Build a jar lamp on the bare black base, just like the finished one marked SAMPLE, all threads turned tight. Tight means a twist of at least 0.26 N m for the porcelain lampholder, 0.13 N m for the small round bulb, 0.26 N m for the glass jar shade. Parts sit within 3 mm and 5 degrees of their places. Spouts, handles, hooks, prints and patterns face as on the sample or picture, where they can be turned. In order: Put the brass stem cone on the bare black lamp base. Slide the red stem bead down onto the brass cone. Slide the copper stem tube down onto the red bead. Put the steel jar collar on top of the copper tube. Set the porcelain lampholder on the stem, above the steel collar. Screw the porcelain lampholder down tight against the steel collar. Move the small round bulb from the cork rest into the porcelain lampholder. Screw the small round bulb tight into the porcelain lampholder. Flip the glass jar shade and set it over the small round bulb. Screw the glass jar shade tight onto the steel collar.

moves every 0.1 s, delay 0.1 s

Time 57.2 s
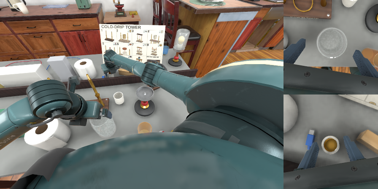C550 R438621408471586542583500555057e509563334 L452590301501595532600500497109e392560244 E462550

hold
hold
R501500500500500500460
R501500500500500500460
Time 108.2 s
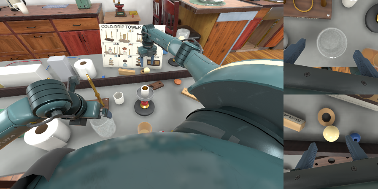C550 R506605412500600500591500542066e543549346 L452590301501595532600500497109e392560244 E462550

hold
hold
hold
R501509501
R501519502
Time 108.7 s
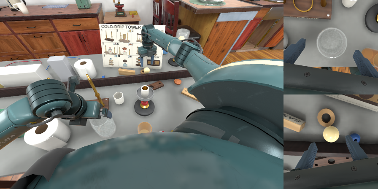C550 R506605412500600500591500542066e543549346 L452590301501595532600500497109e392560244 E462550

R500527501
R500528501
R500524500
R500518500
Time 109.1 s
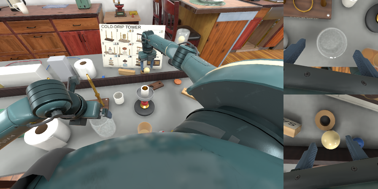C550 R507614412500600500591500542066e540552345 L452590301501595532600500497109e392560244 E462550

R499510500
hold
hold
R500499500500500500476
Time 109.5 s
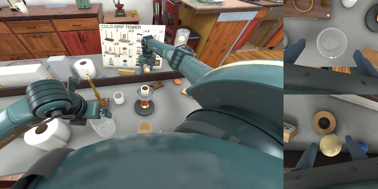C550 R507619412500600500591500542066e538553345 L452590301501595532600500497109e392560244 E462550

hold
hold
hold
hold
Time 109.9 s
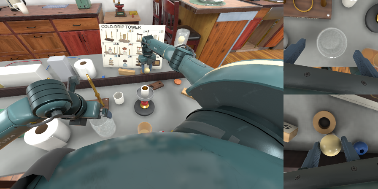C550 R507619412500600500591500542045e538553345 L452590301501595532600500497109e392560244 E462550

hold
hold
R500500500500500500497
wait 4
R500488500
R500474500
R500460497500496500500
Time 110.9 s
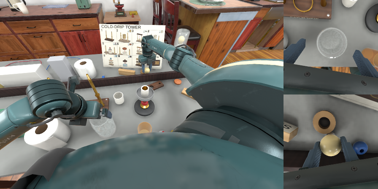C550 R507618412500600500591500542044e539553345 L452590301501595532600500497109e392560244 E462550

R499456492500490500500
R499461489500485500500
R498469486500482500500
R497475485499481500500
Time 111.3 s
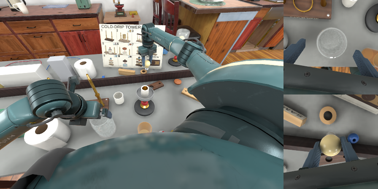C550 R506601410500600501585499553044e547548346 L452590301501595532600500497109e392560244 E462550

R497477484499481500500
R498480483500481500500
R498481482500480500500
R499483480500480500500
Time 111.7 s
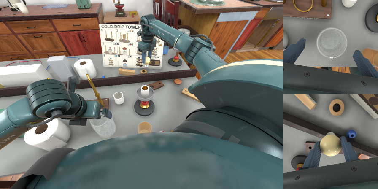C550 R505591403501600500567499574044e553545346 L452590301501595532600500497109e392560244 E462550

R498484479500481500500
R499486478499481500500
R498487478499481500500
R499488477500481500500
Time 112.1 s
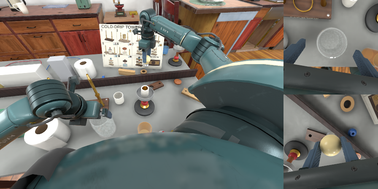C550 R504585395500600501544499590044e559544344 L452590301501595532600500497109e392560244 E462550

R499489475500481500500
R500490476499481500500
R500491476499481500500
R500491476500480500500
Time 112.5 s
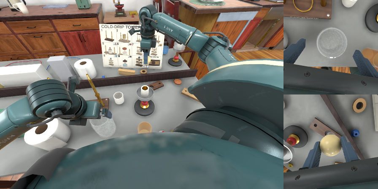C550 R504580385500600501518499598044e565543343 L452590301501595532600500497109e392560244 E462550

R499491475500480500500
R500490475499481500500
R500491475499481500500
R500492476500481500500
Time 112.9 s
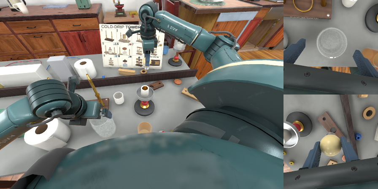C550 R504576374500600501490499599044e569542342 L452590301501595532600500497109e392560244 E462550

R499492475500481500500
R499493475499481500500
R499494475499481500500e506493498
R499495475499481500500e506491498
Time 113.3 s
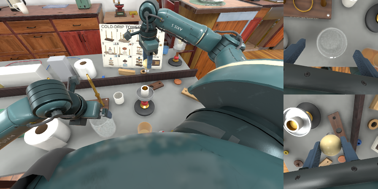C550 R504573364500600501463499593044e572541340 L452590301501595532600500497109e392560244 E462550

R500495475500481500500
R499497475500480500500
R499499475499481500500
R499500475499481499500
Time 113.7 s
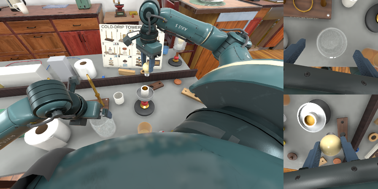C550 R503571354500600501439499579044e574538340 L452590301501595532600500497109e392560244 E462550

R499501475500481500500
R498502477500482500500
R499502481499486500500
R499501489499492500500
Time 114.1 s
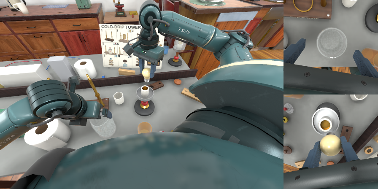C550 R503572343500600500420500560044e575539339 L452590301501595532600500497109e392560244 E462550

hold
hold
R500500500
R499501499
R497505495499500501500
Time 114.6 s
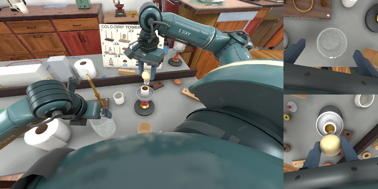C550 R503572340500600500416500554044e575539339 L452590301501595532600500497109e392560244 E462550

R494510491
R495512492
R498511496500500501500
R500510500
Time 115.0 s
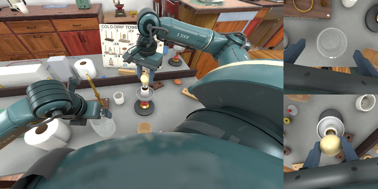C550 R501575338499600499416500554044e574540339 L452590301501595532600500497109e392560244 E462550

R501510501
R500510500
R499509500
R500505500
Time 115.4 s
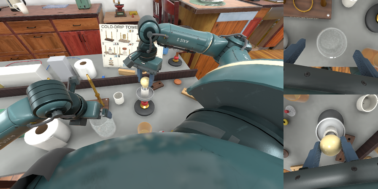C550 R501579338498600499416499554044e576541338 L452590301501595532600500497109e392560244 E462550

hold
hold
R501505500500521499500
R501505500499543499500
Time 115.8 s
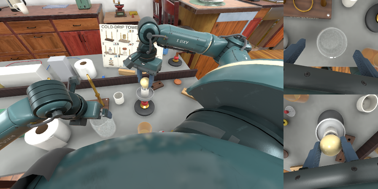C550 R501580338498600499416499554044e576541339 L452590301501595532600500497109e392560244 E462550

R501504500499553499500
R501504499499555499500
R501504499499555499500
R501504498498554499500e501498500
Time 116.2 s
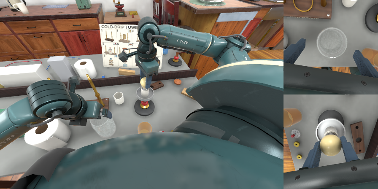C550 R501580338498600500467500594044e576542339 L452590301501595532600500497109e392560244 E462550

R501504498498554499500
R501503497498555499500
R501503497498555499500
R500503497497555500500
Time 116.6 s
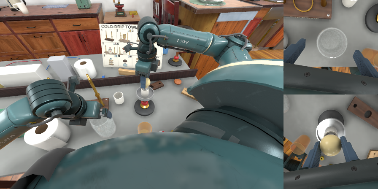C550 R501579338498600500542500591044e576541339 L452590301501595532600500497109e392560244 E462550

R500503496497555500500
R499502496497555500500
R499502496497554500500
R498502497498554500500
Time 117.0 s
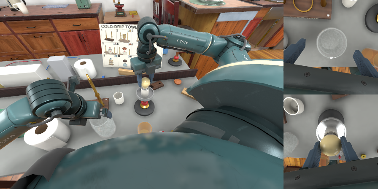C550 R501580338499600500594501535044e575541339 L452590301501595532600500497109e392560244 E462550

R498502497498555500500
R498502498498554500500e502499500
R498502498498554501500
R498501498498555500500
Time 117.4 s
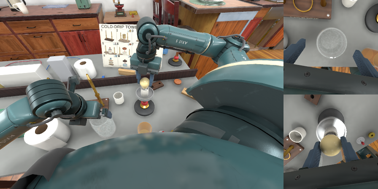C550 R501580338499600500592501460044e575541339 L452590301501595532600500497109e392560244 E462550

R498501499498555500500
R498501499499551500511
R498501499499534500500
hold
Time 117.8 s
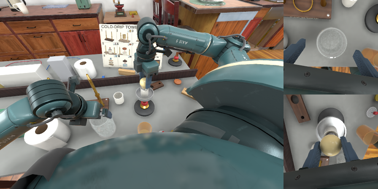C550 R500580337498600499540500408048e575542339 L452590301501595532600500497109e392560244 E462550

hold
hold
R501500500501500499500
R502500500501497498500
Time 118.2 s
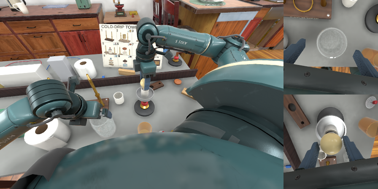C550 R500580337498600499528499404055e575542339 L452590301501595532600500497109e392560244 E462550

R502500500501478498500
R501500500500458499500
R500500500500447500500
R500500500500445500500e501497500
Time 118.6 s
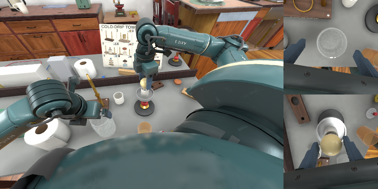C550 R501580337501600500555500416055e574542339 L452590301501595532600500497109e392560244 E462550

R500500500500446500500
R500500500500445500500
R500500500499445500500
R500500500499445500500
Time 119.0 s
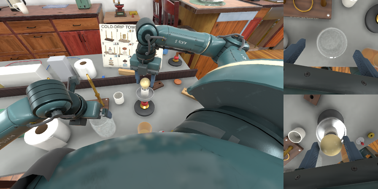C550 R501580337500600500598500479055e574541339 L452590301501595532600500497109e392560244 E462550

R500500500500445500500
R500500500500445500500
R500500500500445500500
R500500500499445500500
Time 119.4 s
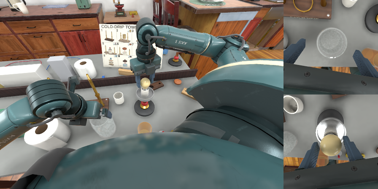C550 R501580337500600500584500554055e574542339 L452590301501595532600500497109e392560244 E462550

R500501500500445500500e499496500
R500500500500445500500
R500500500500445500500
R500500500499446499500
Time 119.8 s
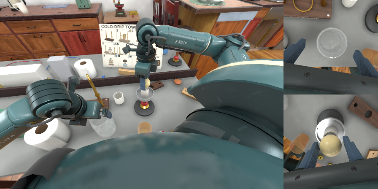C550 R501580337500600500521500598055e575541339 L452590301501595532600500497109e392560244 E462550

R500500501500446499500
R500500500500445500500
R500500500499445500500
R500500500499445500500
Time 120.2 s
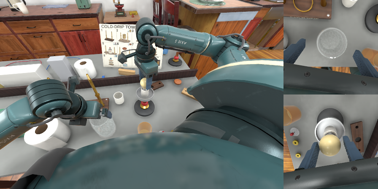C550 R501580337501600500447500585055e574541339 L452590301501595532600500497109e392560244 E462550

R500500500499446500500
R500500500500445500500
R500500500500445500500e500497500
R500500500500445500500
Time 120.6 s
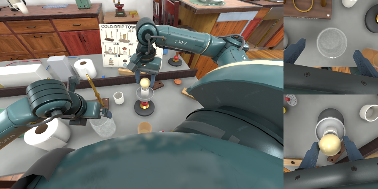C550 R501580337500600500403500523055e574542339 L452590301501595532600500497109e392560244 E462550

R500500500500445500500
R500500500499445499500
R500500500499445499500
R500500500500445500500
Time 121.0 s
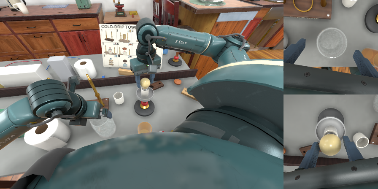C550 R501580337500600500415500448055e574541339 L452590301501595532600500497109e392560244 E462550

R500500500500445500500
R500500500500448500500
R500500500500467500500
R500500500500487500500
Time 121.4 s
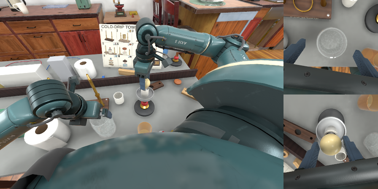C550 R501580337500600500475500403055e574542339 L452590301501595532600500497109e392560244 E462550

hold
hold
R500500500500500500487
hold
hold
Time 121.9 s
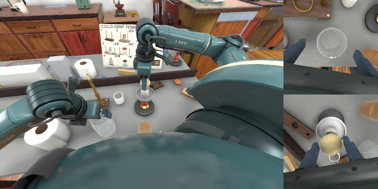C550 R501580337500600500487500401055e574542339 L452590301501595532600500497109e392560244 E462550

hold
R500500501500504500500
R500500501500522500500
R500501501500542500497e501498500
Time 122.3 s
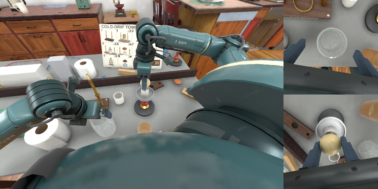C550 R501580337500600500485500401044e574542339 L452590301501595532600500497109e392560244 E462550

R500501501500552500500
R500501500500554500500
R500501500501555500500
R500501500501555500500
